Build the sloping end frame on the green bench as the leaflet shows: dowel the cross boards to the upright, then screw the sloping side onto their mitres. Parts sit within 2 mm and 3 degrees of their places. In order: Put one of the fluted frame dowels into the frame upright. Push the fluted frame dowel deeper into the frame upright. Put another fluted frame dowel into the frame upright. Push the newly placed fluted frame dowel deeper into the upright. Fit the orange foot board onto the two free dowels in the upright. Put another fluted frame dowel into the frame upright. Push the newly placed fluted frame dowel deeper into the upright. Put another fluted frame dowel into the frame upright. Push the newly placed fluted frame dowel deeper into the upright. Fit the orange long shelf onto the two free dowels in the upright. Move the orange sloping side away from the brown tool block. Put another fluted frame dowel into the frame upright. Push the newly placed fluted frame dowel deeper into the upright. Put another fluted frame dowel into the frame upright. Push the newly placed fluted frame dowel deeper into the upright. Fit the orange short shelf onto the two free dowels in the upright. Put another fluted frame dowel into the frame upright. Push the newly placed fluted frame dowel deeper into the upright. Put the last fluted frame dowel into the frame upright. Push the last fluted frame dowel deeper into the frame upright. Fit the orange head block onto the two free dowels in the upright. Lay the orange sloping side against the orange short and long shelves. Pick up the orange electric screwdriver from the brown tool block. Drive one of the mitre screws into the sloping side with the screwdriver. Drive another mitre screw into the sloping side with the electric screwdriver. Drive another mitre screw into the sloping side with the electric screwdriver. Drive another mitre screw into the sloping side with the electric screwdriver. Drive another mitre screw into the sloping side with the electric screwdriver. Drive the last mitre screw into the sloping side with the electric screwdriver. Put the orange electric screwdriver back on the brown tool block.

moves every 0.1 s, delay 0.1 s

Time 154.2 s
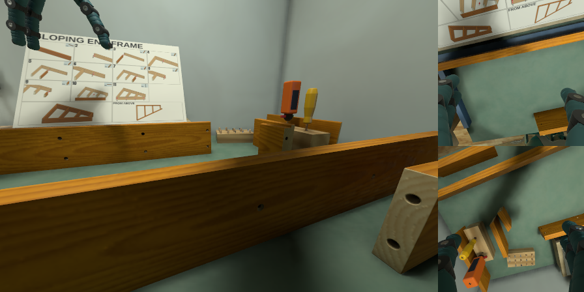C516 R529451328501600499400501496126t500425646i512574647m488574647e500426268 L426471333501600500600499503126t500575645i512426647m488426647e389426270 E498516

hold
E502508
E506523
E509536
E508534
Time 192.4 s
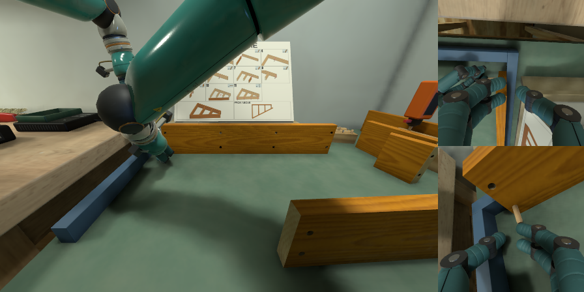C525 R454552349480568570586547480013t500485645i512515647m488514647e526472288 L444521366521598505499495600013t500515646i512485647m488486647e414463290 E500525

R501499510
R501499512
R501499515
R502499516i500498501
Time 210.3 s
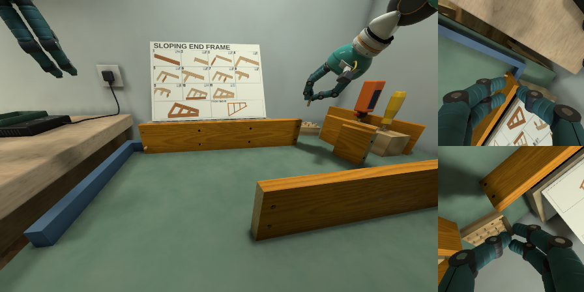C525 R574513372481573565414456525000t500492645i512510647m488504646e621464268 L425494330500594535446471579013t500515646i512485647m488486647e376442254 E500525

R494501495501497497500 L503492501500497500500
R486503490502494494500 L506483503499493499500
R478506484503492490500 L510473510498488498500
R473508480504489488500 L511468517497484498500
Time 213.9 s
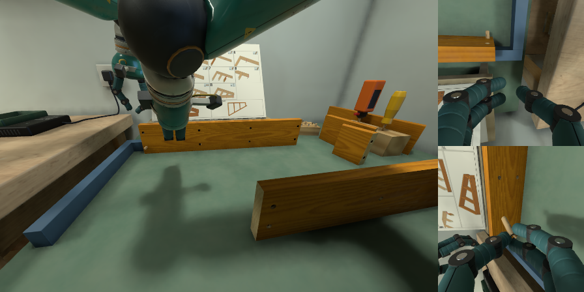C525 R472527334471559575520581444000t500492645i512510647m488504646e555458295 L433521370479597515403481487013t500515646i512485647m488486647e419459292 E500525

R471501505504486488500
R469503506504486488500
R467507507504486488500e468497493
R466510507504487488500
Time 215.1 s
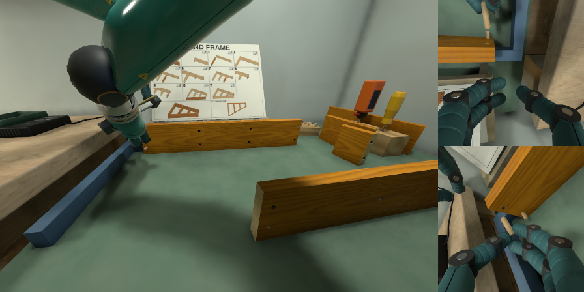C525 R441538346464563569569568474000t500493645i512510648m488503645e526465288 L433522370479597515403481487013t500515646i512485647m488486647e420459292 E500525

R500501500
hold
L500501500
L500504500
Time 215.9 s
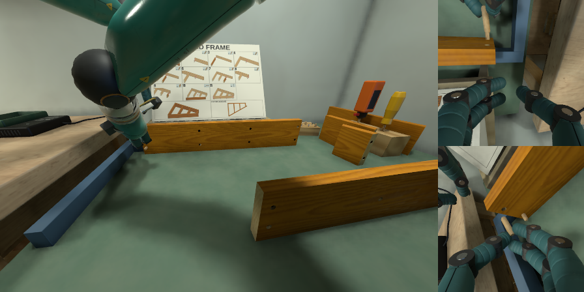C525 R441538346464562569568568474000t500492645i512510647m488503646e526465288 L433525370479597515403481487013t500515646i512485647m488486647e420461292 E500525

L499518500
L499514500
L500510500
hold
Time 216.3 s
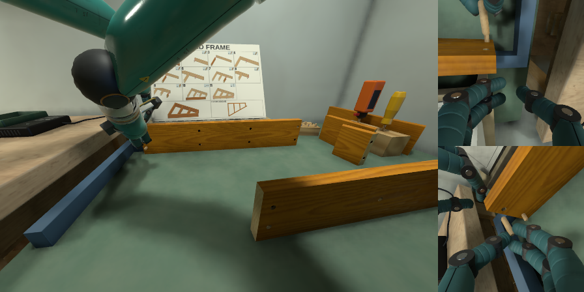C525 R441538346464563569568568474000t500492645i512510647m488503646e526465288 L432532370479597514403481487013t500515646i512485647m488486647e420464292 E500525

hold
hold
R499500502499502500500
R499500505497504500500
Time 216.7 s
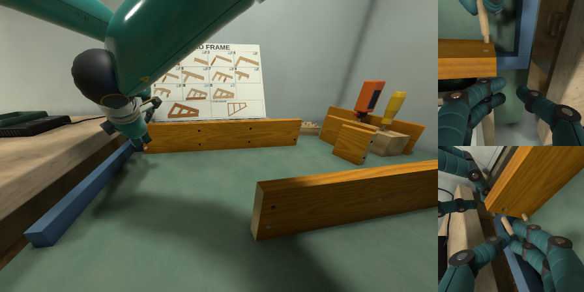C525 R441538346464562569568568474000t500492645i512510647m488503646e526465288 L432533370479597515403481487013t500515646i512485647m488486647e420465292 E500525

R499500506496504500500
R499500505496504500500
R499500503e494498497
hold
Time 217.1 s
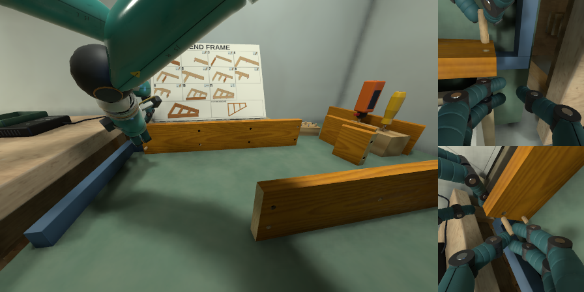C525 R441538348468566568567567467000t500492645i512510647m488503646e523466287 L433533370479597515403481487013t500515646i512485647m488486647e420465292 E500525

hold
hold
R501499502499500499500
R501500504
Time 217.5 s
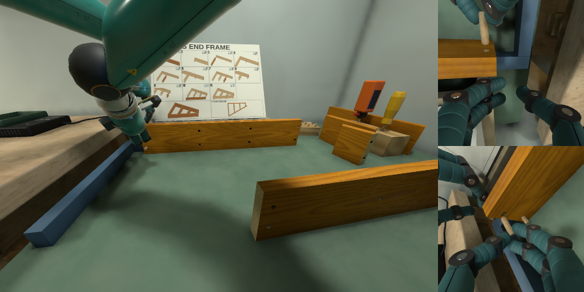C525 R441538349468566568567567466000t500492645i512510647m488503646e522465287 L433533370479597515403481487013t500515646i512485647m488486647e420465292 E500525

R500501504
R499502502
R499503502
R500504502
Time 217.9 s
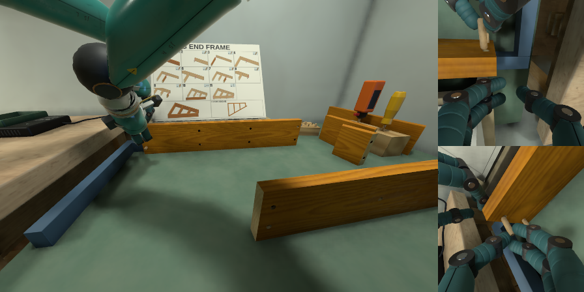C525 R441538350469567567567566466000t500492645i512510647m488503646e522466286 L433533370479597515403481487013t500515646i512485647m488486647e420465292 E500525

R500504502
R499503502
R499502502
R500500503
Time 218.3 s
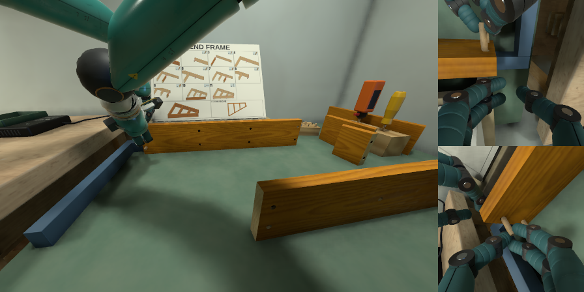C525 R441540351469567567567566466000t500492645i512510647m488503646e521468286 L433533370479597515403481487013t500515646i512485647m488486647e420465292 E500525

R500499503
R500499502
R501499503
hold
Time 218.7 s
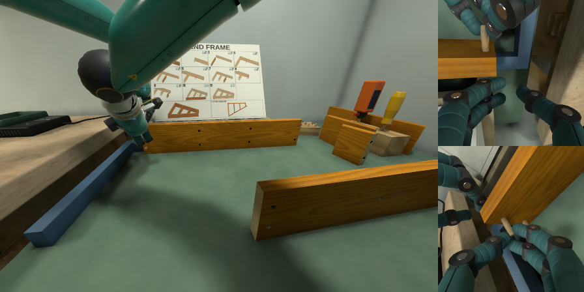C525 R441540352468567567567566466000t500492645i512510647m488503646e521468286 L433533370479597515403481487013t500515646i512485647m488486647e420465292 E500525

R500499502
hold
Rt500504498
Ri500494498
R501500501t500508496i500491496m500496498
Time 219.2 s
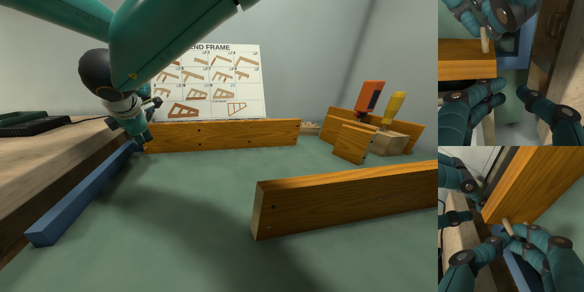C525 R441540352469567567567566466000t500493645i512510647m488503645e521468286 L433533370479597515403481487013t500515646i512485647m488486647e420465292 E500525

R501500500t500518490i500483492m500488494
Rm500488494
R501500499t500506498i500495498m500497499
Rt500498500i500501500m500504501
Rt500496500i500503500m500505501
Rt500496500i500504500m500506501
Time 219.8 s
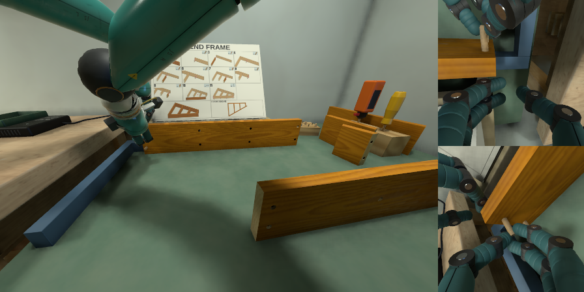C525 R441540352469567567567566466000t500492645i512511647m488502645e521468286 L433533370479597515403481487013t500515646i512485647m488486647e420465292 E500525

Rt500495500i500504500m500506501
Rt500493501m500509501
Rt500495501
Ri500500499
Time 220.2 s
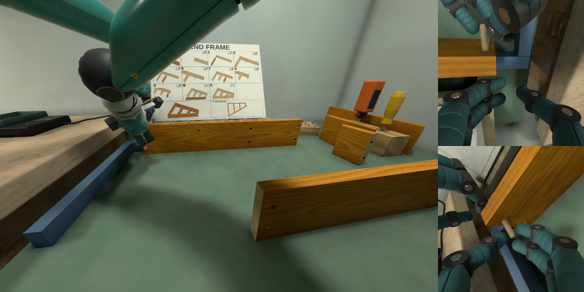C525 R441540352469567567567566466009t500486645i512515647m488510646e521468286 L433533370479597515403481487013t500515646i512485647m488486647e420465292 E500525

Rm500503500
hold
R500500495
R501500490500499500500
R501499489501497500500
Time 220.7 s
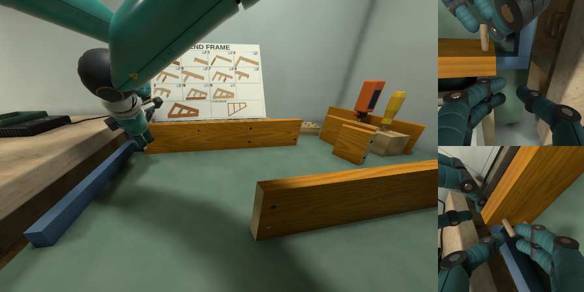C525 R441540351469567567567566466013t500484646i512514646m488514646e521468286 L433533370479597515403481487013t500515646i512485647m488486647e420465292 E500525

R500499491502495500500
R498499495503492500500
R496498498504490499500
R495498500505488499500
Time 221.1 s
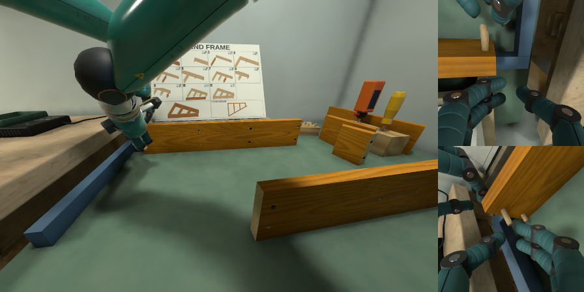C525 R440539347463565567570567473013t500484646i512514646m488514646e524465288 L433533370479597515403481487013t500515646i512485647m488486647e420465292 E500525

R495498500505488500500
R498499500503493500500
hold
hold
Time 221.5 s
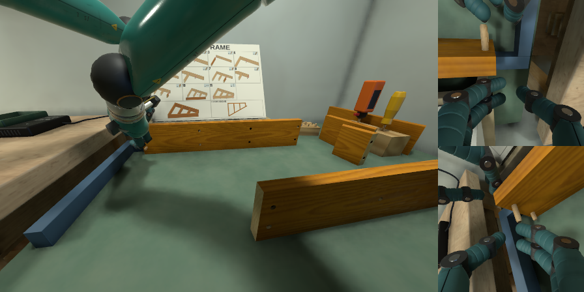C525 R439538347454561565573567488013t500484646i512514646m488514646e527465289 L433533370479597515403481487013t500515646i512485647m488486647e420465292 E500525

R500500501 L500500499
R500500502 L500500498
R500500504 L500500498
R499500506
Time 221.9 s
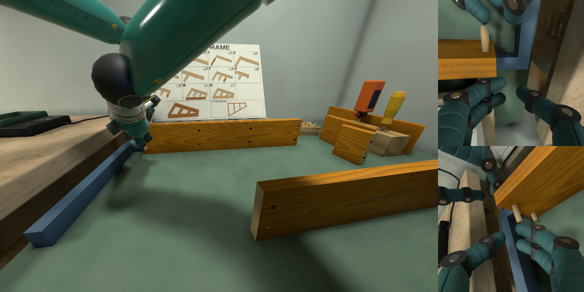C525 R439538348454561565573567488013t500484646i512514646m488514646e527465289 L433533370479597515403481487013t500515646i512485647m488486647e420465292 E500525

R499500507 L500501498
R499499508 L500501497
R499499511i500500501 L500501497
R499499513 L501501497
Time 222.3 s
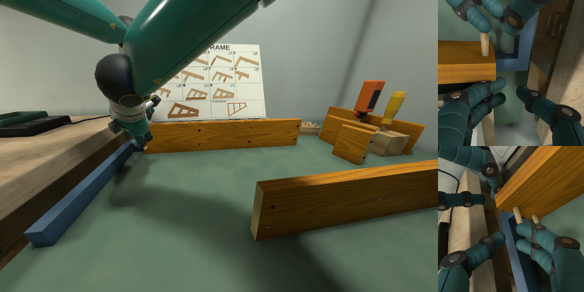C525 R438538350454562564573567487013t500484646i512515646m488514646e526466288 L433533369479597515403481486013t500515646i512485647m488486647e418465292 E500525

R499499514e494501498 L501501496
R500499515e494501498 L501503496
R500499515 L501504496
R500498516i500499502
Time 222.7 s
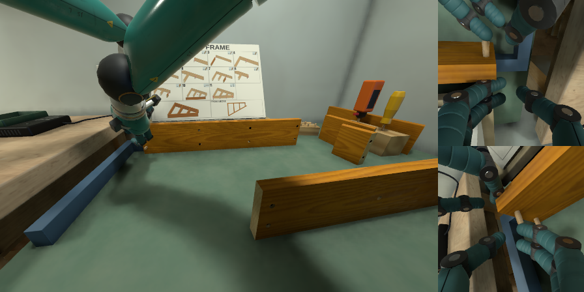C525 R437538352454562564573567487013t500484646i512515645m488514646e524466288 L433532369479596516403481485013t500515646i512486647m488486647e417464292 E500525

L501504496
hold
Ri500497503
hold
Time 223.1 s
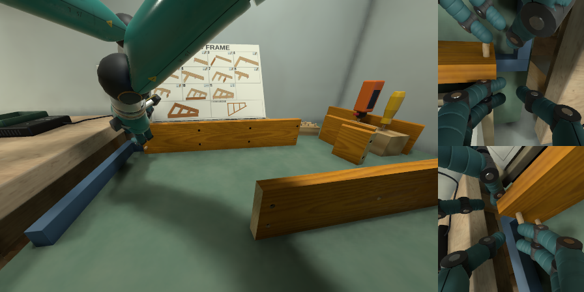C525 R437538352455562564573567486014t500484646i512516646m488514646e523466288 L433532369479596516403481485013t500515646i512485647m488486647e417464292 E500525

R501499513i500496503 Li500500499
R501500507 L500501498
R500501501 L500498500
R500501495 L500495503
R500501491i500497501 L500492504i500501500
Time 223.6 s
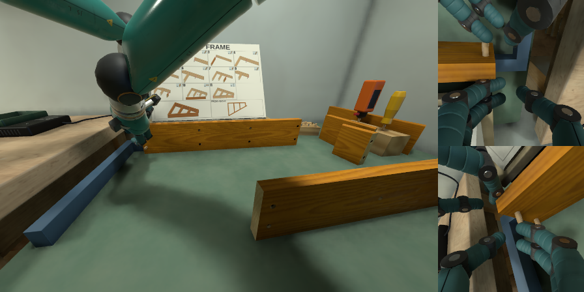C525 R438538351455562565573567487013t500484646i512514648m488514646e524466288 L433531369479597515403481486013t500515646i512485646m488486647e417463292 E500525

R500501492i500499500 L500494503
Ri500501499
Ri500502498 L500500500
hold
